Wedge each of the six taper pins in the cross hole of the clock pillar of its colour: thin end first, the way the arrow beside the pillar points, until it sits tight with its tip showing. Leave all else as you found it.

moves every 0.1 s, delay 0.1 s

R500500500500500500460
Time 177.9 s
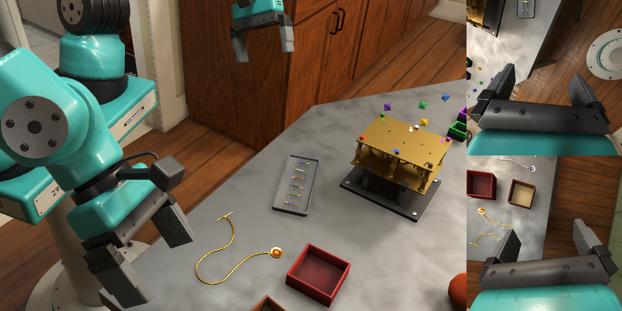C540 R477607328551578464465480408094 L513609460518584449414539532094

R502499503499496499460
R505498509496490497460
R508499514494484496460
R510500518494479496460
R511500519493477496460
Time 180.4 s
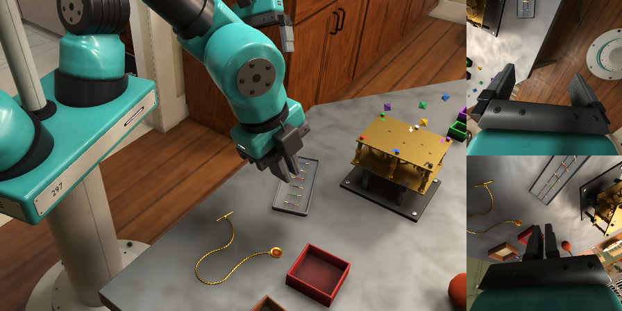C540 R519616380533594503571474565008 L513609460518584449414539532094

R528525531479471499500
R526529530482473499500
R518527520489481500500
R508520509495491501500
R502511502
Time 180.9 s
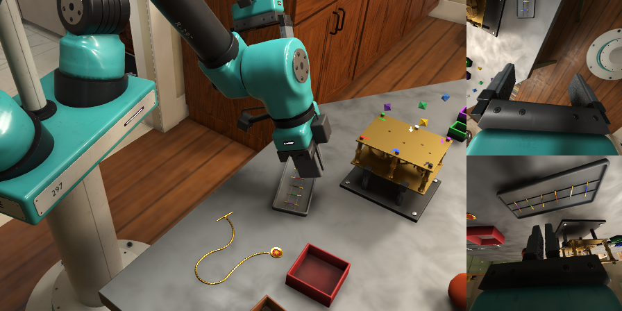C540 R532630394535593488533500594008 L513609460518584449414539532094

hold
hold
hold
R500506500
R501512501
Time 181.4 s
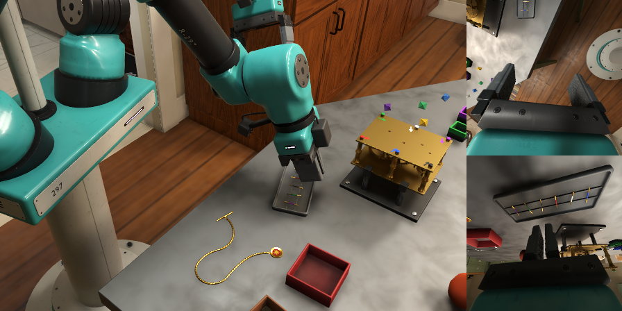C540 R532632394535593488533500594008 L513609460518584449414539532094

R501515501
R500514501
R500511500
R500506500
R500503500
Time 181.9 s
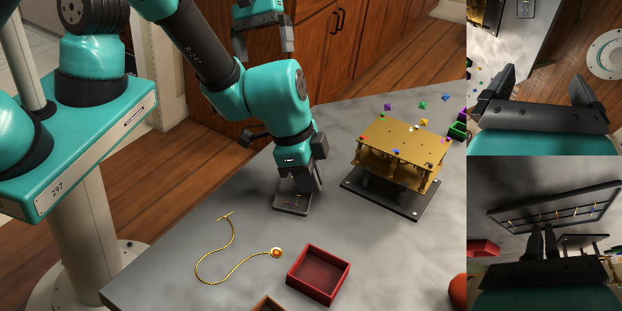C540 R532639395535593488533500594008 L513609460518584449414539532094

hold
hold
R500500500500500500492
hold
hold
hold
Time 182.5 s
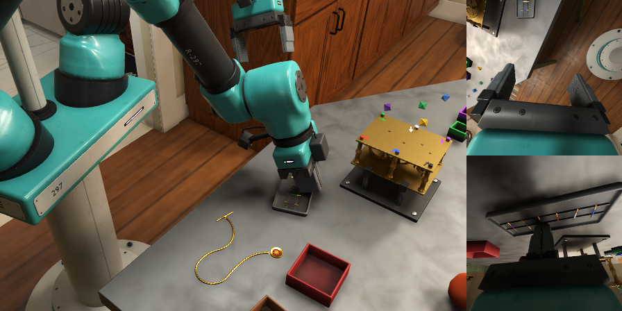C540 R532639395535593488533500594001 L513609460518584449414539532094

hold
hold
hold
hold
R501492499500501500500
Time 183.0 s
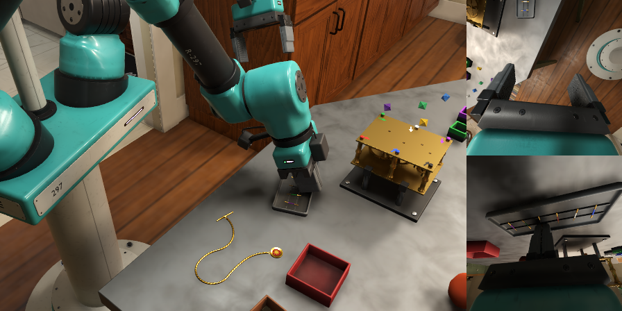C540 R532639395535593488533500594001 L513609460518584449414539532094

R503484497500506499500
R510475493498519496500
R516470488497531494500
R520468484498541492500
R523469482498547490500
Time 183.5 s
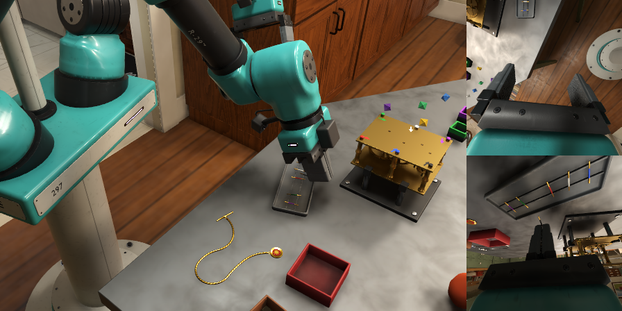C540 R536629391535591476557500582001 L513609460518584449414539532094

R523473483498548489500
R523475484500549488500
R523478485501549488500
R524482486501549489500
R525487487502549489500
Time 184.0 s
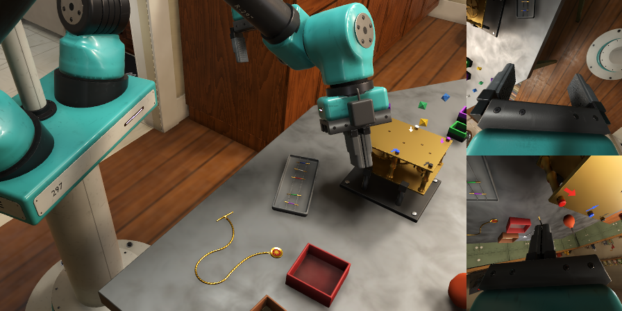C540 R550613382515585449598481496001 L513609460518584449414539532094

R525492488503548490500
R523497490503542492500
R520501492502534494500
R513503495501523496500
R508504497501512498500
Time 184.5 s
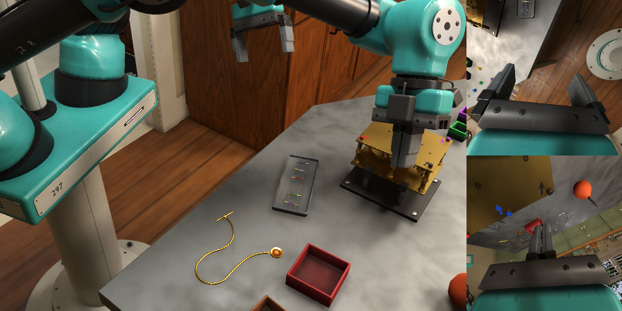C540 R562611376488587453563470429001 L513609460518584449414539532094

R503502499501504499500
R501502499500501500500
hold
hold
R501502500
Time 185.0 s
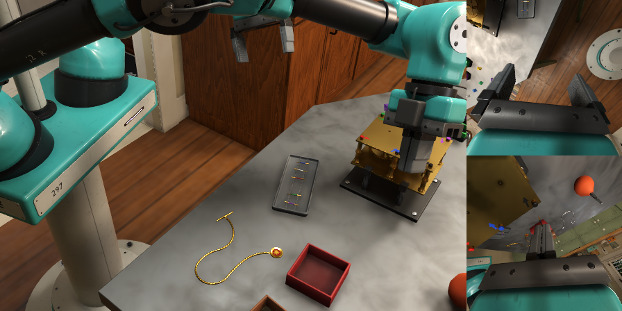C540 R563612376485588454558470424001 L513609460518584449414539532094

R502505501
R503506501
R503505501
R503505501
R503503501
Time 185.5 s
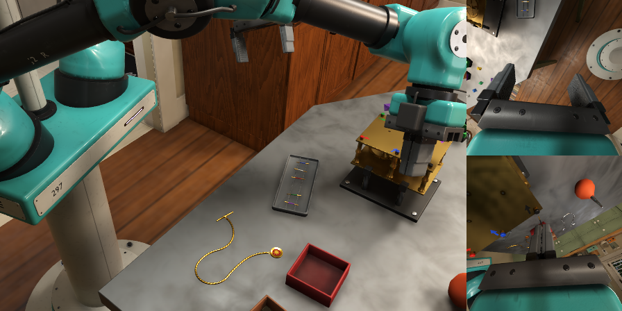C540 R565614376485588454558470424001 L513609460518584449414539532094

R502502502
R502501502
R503500502
R503500502
hold
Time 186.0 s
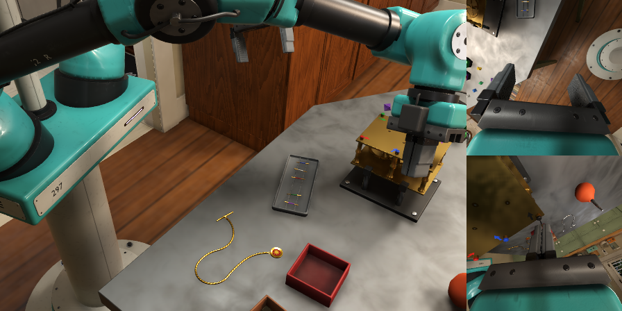C540 R566615377486588454558470424001 L513609460518584449414539532094

hold
hold
R502500501
R503499502
R504499503
R504500504
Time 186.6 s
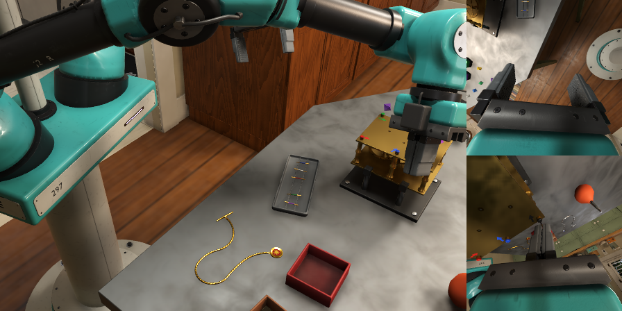C540 R567615378485588454558470424001 L513609460518584449414539532094

R503500503
R502500501500500499510
R501500501500500499507
R501500501500500500500
hold
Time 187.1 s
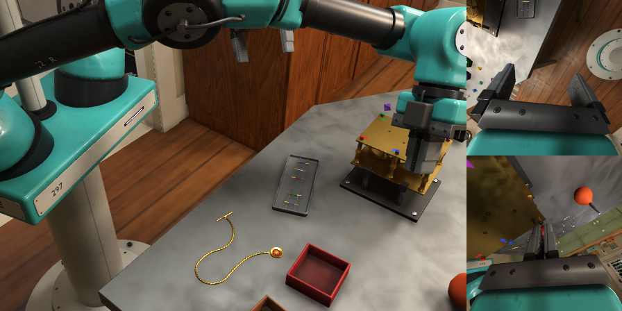C540 R568615379486588454558470424006 L513609460518584449414539532094

R500501499501500499500
R498501497504498494500
R496502495508495488500
R496503496512494485500
R498504499513494483494
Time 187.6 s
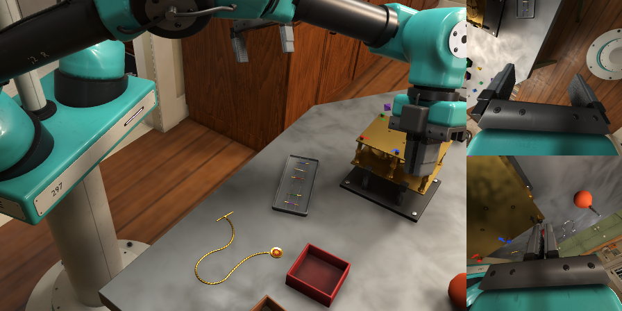C540 R567615377498592461558469424006 L513609460518584449414539532094

R500503500513494483500
R501502499511494485500
R502501500507496491500
R503500502
R504501503
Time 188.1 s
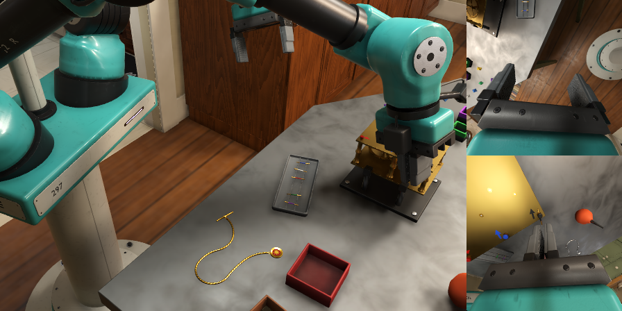C540 R567617377523595480557470424000 L513609460518584449414539532094

R505500504
R506500505
R507500506
R507499506
R508499506
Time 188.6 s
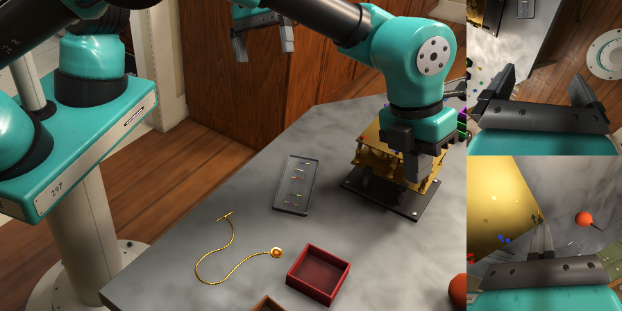C540 R569617378522595479557470424000 L513609460518584449414539532094

L500500500
hold
hold
hold
R502500502
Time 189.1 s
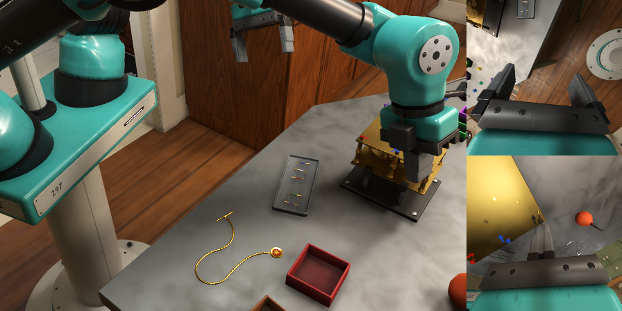C540 R569617378521595479558471424000 L513609460518584449414539532094

R497499499500499497510
R493493501497494499508
R491486505493488501500 L500500500
R486479512488478502500 L500500501
R481475517482468504500
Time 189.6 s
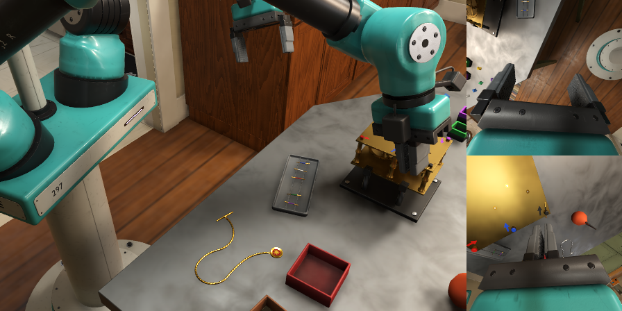C540 R565611381526593474571463440006 L513609461518584449414539532094

R477478521479460506500 L500500500
R476486524478455508500
R476494525480454508500
R477502527481453509500
R476513528482452510500
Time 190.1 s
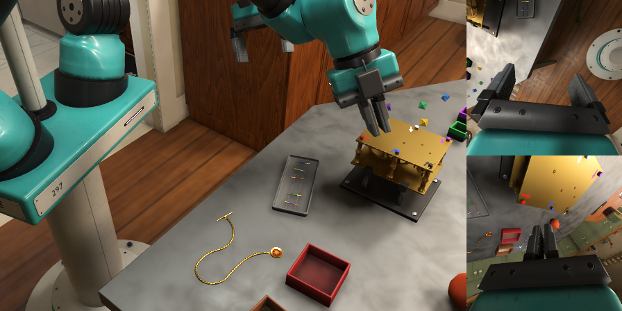C540 R551605394541585467590468530006 L513609460518584449414539532094

R477524528484453510500
R477537529486453510500
R478547529488455509500
R481550523491463508500
R486546516494474506500
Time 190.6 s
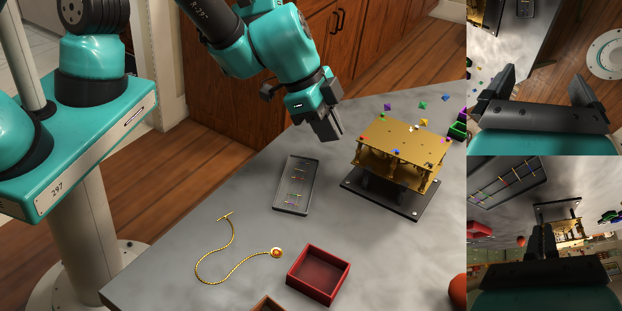C540 R539625409549586483538497593006 L513609461518584449414539532094

R493535509498486503500
R498522503500495501500
R500511500
hold
hold
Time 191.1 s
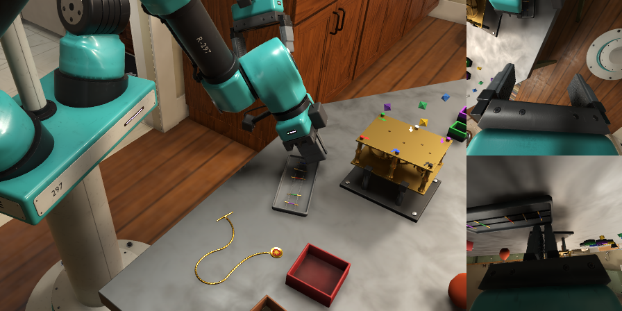C540 R537636412548587488525500597006 L513609461518584449414539532094

R500500499
hold
R500502500
R500504500
R500506500
R500506500
R500505500
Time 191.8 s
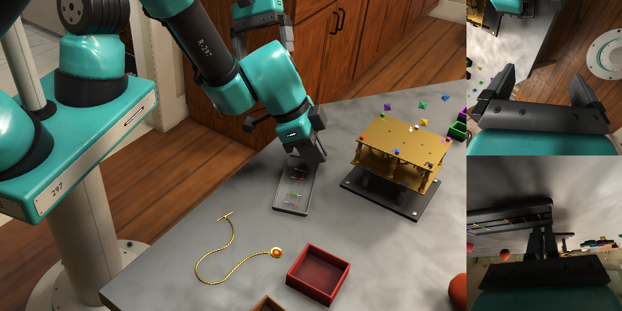C540 R537638412548587488525500597006 L513609461518584449414539532094

hold
hold
R500499500500500500494
hold
R500500500
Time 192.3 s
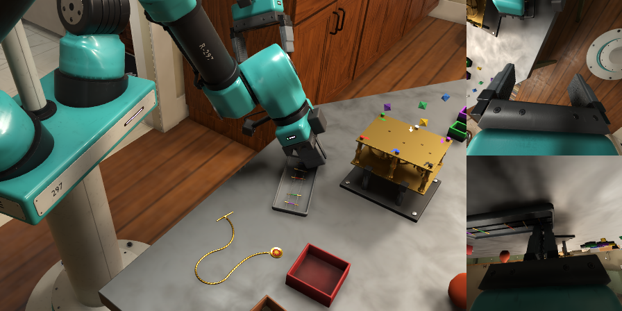C540 R537638412548587488525500597002 L513609461518584449414539532094

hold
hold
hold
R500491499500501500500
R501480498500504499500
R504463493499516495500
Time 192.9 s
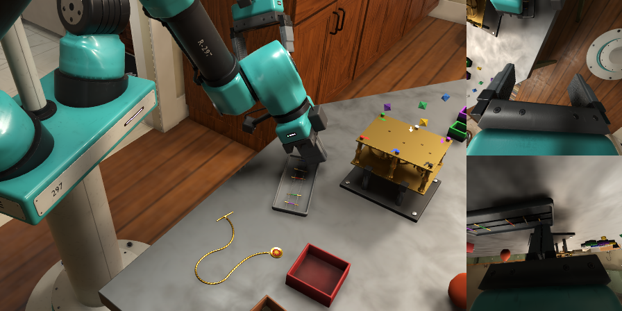C540 R537634411548587486528500596001 L513609461518584449414539532094

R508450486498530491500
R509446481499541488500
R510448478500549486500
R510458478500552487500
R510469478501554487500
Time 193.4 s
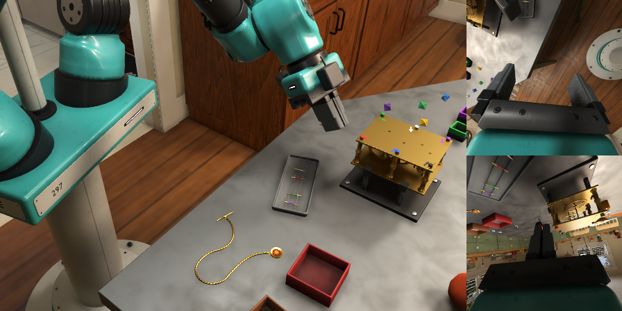C540 R542608401540577450586488549001 L513609461518584449414539532094

R511482479503554488500
R511492480504553490500
R512500481505552493500
R513505482506552494500
R513513484507547497500
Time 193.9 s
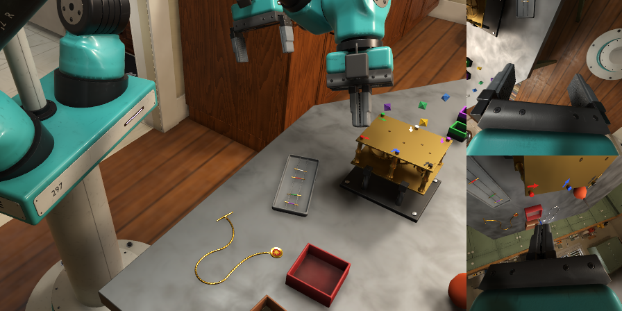C540 R548604390492579439584472453001 L513609461518584449414539532094

R513519485508540499500
R510520488506529501500
R507516493504518501500
R504509497502509501500
hold
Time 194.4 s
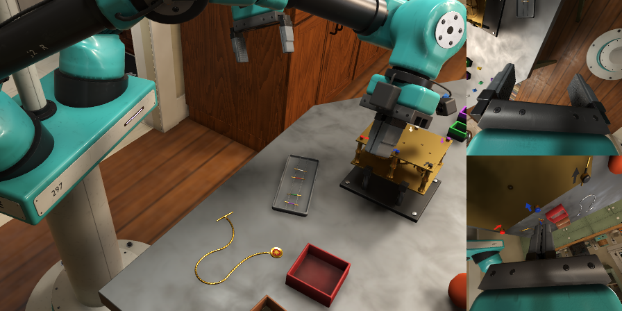C540 R553612385466584458552479417001 L513609461518584449414539532094

hold
hold
R501502501
R502503502
R502504502
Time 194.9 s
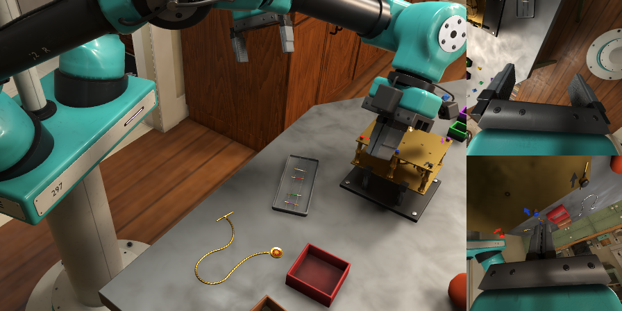C540 R554613385466584457552479417001 L513609461518584449414539532094

R502503502
R502502501
R503500501
R503500502
R502500502
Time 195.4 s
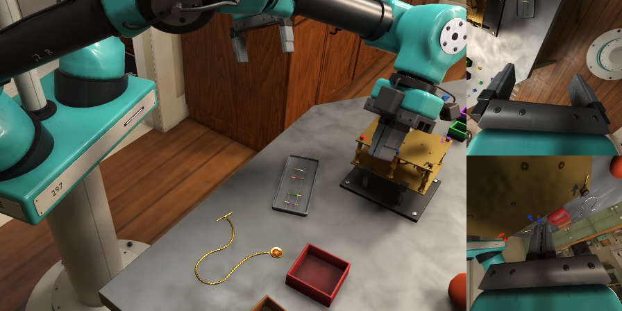C540 R555614386466584457552479417001 L513609461518584449414539532094

R501500501
hold
hold
R502500501
R503500502
R504500502
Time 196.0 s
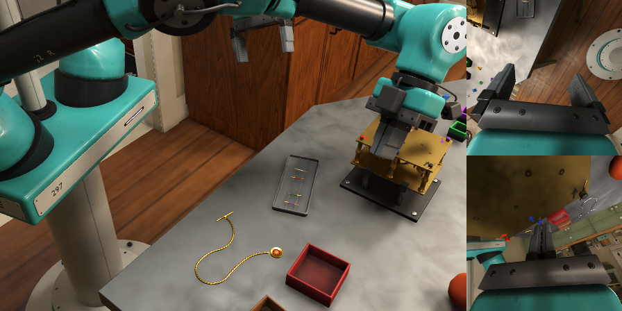C540 R556614387466584457552479417001 L513609461518584449414539532094

R504500502
hold
R501500501500500500510
R501500500500500500507
hold
